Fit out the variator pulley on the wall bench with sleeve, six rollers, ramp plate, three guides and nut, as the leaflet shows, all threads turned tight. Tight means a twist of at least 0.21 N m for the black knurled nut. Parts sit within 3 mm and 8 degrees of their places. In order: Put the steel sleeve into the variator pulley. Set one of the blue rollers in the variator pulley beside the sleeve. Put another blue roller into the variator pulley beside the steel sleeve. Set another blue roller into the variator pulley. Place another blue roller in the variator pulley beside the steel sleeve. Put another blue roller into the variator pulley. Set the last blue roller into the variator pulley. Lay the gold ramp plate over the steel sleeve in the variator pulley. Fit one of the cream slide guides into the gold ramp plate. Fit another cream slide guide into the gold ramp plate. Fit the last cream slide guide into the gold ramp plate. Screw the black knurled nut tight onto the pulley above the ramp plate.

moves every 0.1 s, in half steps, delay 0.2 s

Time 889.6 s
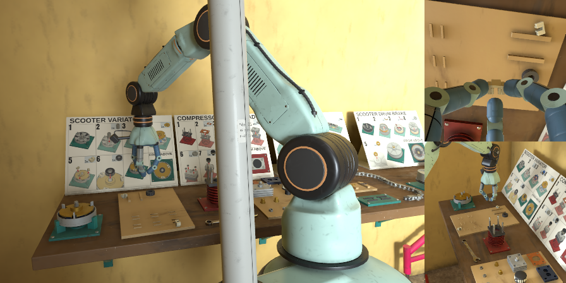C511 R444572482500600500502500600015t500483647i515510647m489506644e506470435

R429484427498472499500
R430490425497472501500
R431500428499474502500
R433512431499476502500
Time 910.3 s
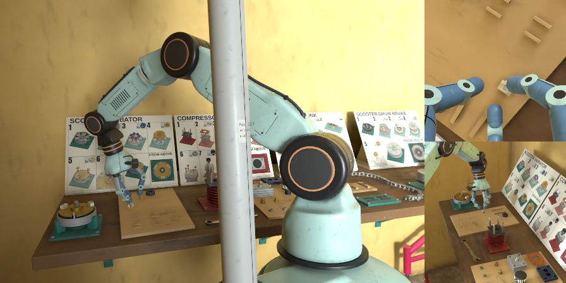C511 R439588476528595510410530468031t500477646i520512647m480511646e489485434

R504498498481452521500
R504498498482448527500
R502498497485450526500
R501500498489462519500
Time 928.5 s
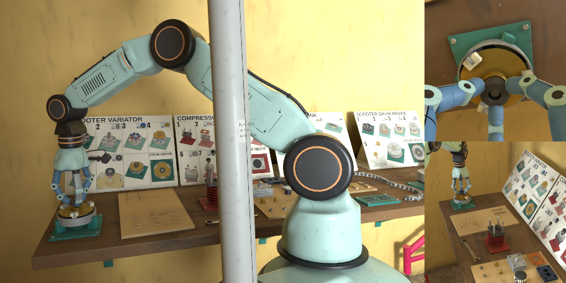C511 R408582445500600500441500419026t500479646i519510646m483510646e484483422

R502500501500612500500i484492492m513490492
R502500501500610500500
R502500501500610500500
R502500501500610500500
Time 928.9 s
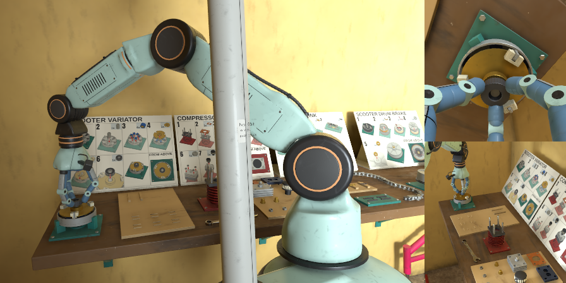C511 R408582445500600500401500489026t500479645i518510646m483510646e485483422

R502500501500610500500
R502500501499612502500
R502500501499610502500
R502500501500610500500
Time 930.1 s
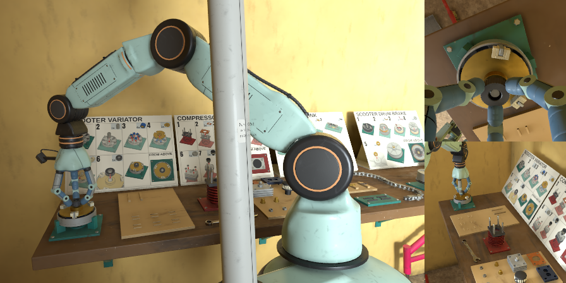C511 R409582445500600500572500569025t500479646i518510646m483510646e485483422

R500500500499588502500t500503499i496498499m504498499
R500500500499558502500t500499500i501501500m499501500
R500500500500510500500t500497500i503502500m497501500
R500502500501464498500t500497500m497501500
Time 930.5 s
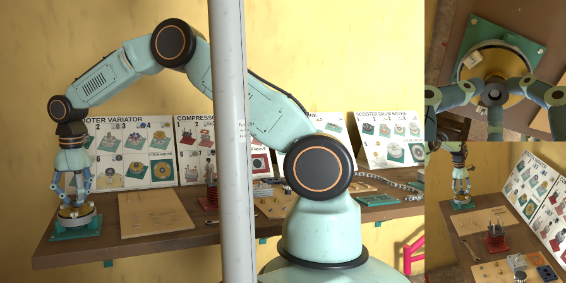C511 R409582445499600500600501504027t500478646i519511647m482511646e485482422

R500502500501426498500
R500500500500400500500i502501500m497502500
R500500500500390500500t500499500i502501500
R500500500500392500500
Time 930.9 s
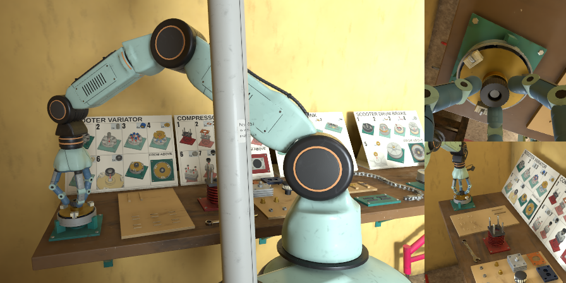C511 R409582445500600500592500538033t500474646i521512646m479512646e485482422

R500500500500390500500i501501500m499501500
R500500500501390498500t500499500
R500500500501390498500
R500500500500388500500m499500500
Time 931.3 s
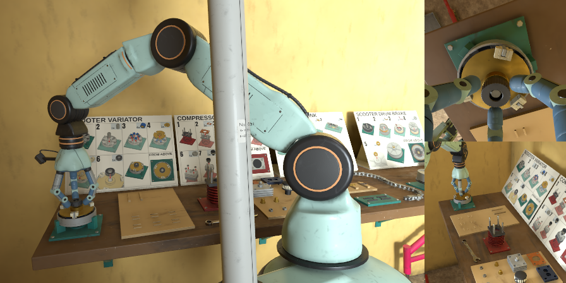C511 R409582445499600500534500594037t500474646i523513646m477513646e485482422

R499500502500390500500
R500500500501390498500
R500500500501390498500
R500500500500388500500
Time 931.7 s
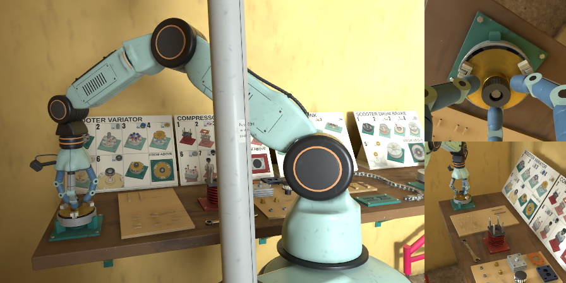C511 R409582445499600500454499589038t500473646i523514646m476513646e485482422

R500500500498390499500
R500500500501390498500
R500502500501388498500
R500500500500390500500
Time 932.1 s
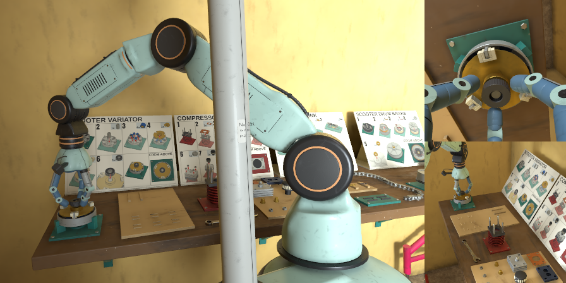C511 R409582445500600500403500525038t500473646i523514646m476513646e485482422

R500500500500390500500
R500500500501392498500
R500500500501390498500
R498500499500390500500
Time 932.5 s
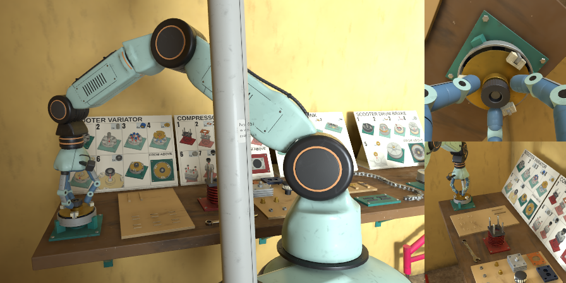C511 R409582445499600500416500445038t500473646i523514646m476513646e485482422

R500500500500390500500
R500500500500388500500
R499500502501388498500
R499500502501392498500
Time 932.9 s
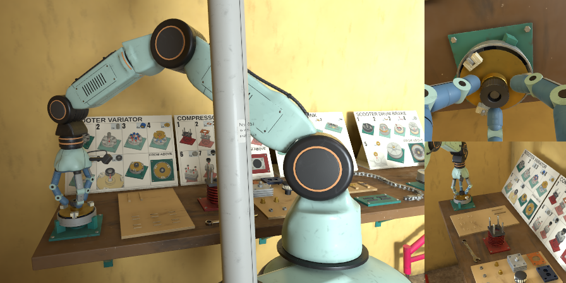C511 R409582445500600500484500401038t500473646i523514646m476513646e485483422

R500500500500392500500
R500500500500392500500t500504500i496497500m504498500
R500500500500414500500
R500500500500438500500t500504500i496498500m504498500
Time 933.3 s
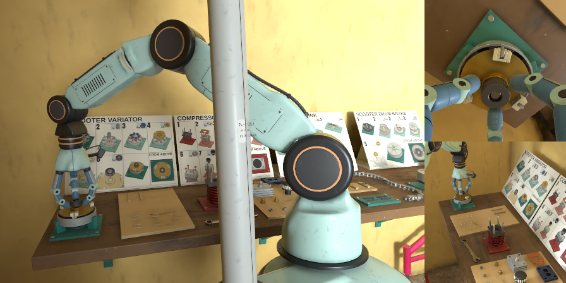C511 R409582445500600500562500422038t500473646i523514646m476513646e484483422

R500500500500466500500t500504500i496498500m504498500
R500500500500488500500t500504500i496498500m504498500
Rt500501500i499499499m501500499
Rt500504498i493495496m507496496
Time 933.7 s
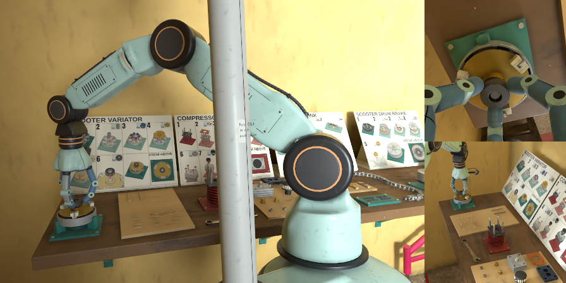C511 R409582445500600500587500451029t500478646i519511647m480511647e484483422

R500500500500504500500t500509496i487492493m513493493
R500500500500522500500t500512494i484490491m516491491
R500500500500548500500i484491492m516491493
R500500500500578500500m515491493
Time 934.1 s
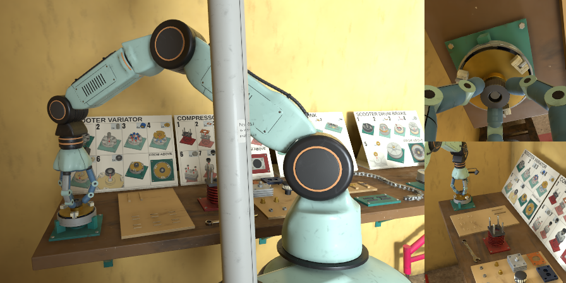C511 R409582445500600500586500449026t500479646i518510646m481511646e484483422

R500498500500598500500
R500500500500606500500
R500500500501610503500i484492492
R500500500501612503500
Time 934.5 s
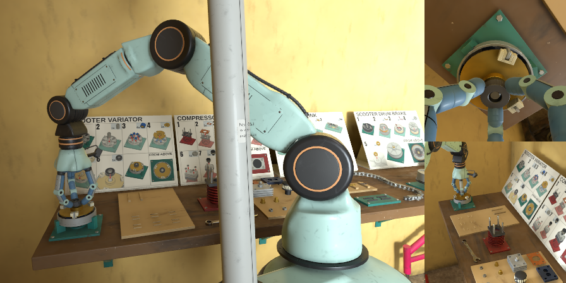C511 R409583445500600500541500409026t500479646i518510646m482511646e484483422

R500500500500612500500
R500500500498610499500
R500500500500610500500
R501500498500612500500
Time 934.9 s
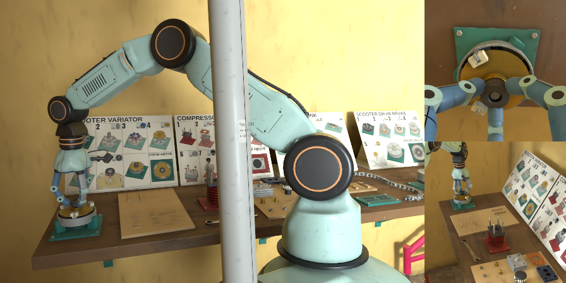C511 R409583445500600500460500408026t500479646i518510646m482511646e484483422

R501498498499612502500
R500500500499610502500
R500500500500610500500
R500500500500612500500
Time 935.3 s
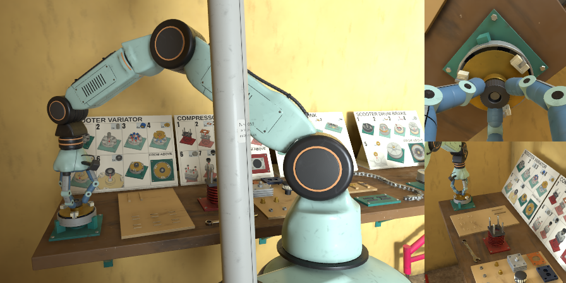C511 R409583445499600500405499468026t500479646i518510646m482510646e485483422

R500500500500612500500
R500498500499612502500
R500500500499610502500
R500500500500610500500
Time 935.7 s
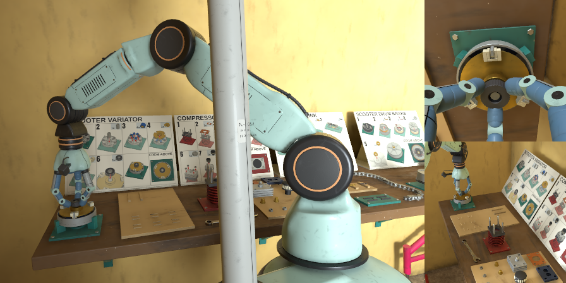C511 R409583445500600500413500549026t500479645i518510646m482511646e484483422

R500500500500612500500
R500500500499612502500
R500498500499612502500
R500500500500612500500
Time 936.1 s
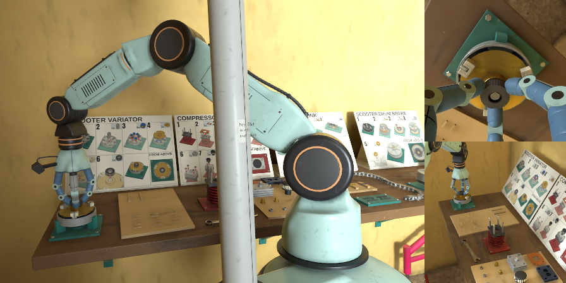C511 R408583445500600500477500597026t500479645i518510646m482511646e484483422

R500500500500608500500
R500500500499610502500
R500500500499610502500m515490492
R500500500500612500500
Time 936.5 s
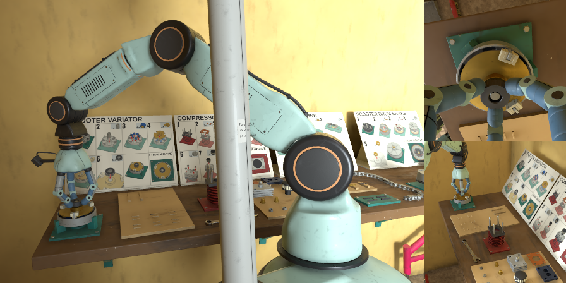C511 R408583445500600500557500582026t500479645i518510646m482511646e484483422

R500500500500608500500t500508497i488494495m511492495
R501498498500588500500t500503499i496498498m504498498
R500498500500558500500t500499500i501500500m499501500
R500500500500510500500t500497500i502502500m497502500
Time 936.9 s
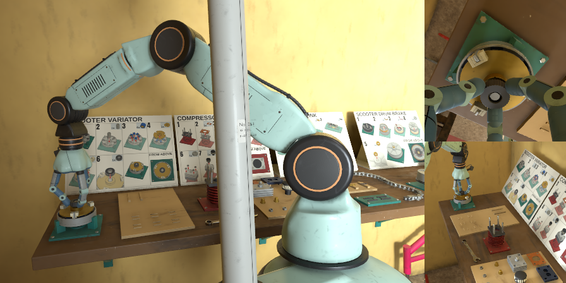C511 R409583445500600500599500516026t500479646i518510646m481510646e484483422

R500500500500464500500t500497500i502502500
R500500500500426500500m498501500
R500500500500402500500i502501500m498501500
R500500500500390500500t500499500i502501500
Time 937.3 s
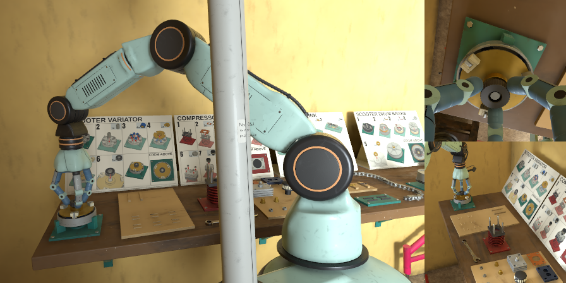C511 R409583445500600500598500519032t500475646i520512646m479512646e484483422

R500500500500390500500t500498500i502501500
R500500500500390500500i502501500m499501500
R500500500500390500500
R500500500500390500500
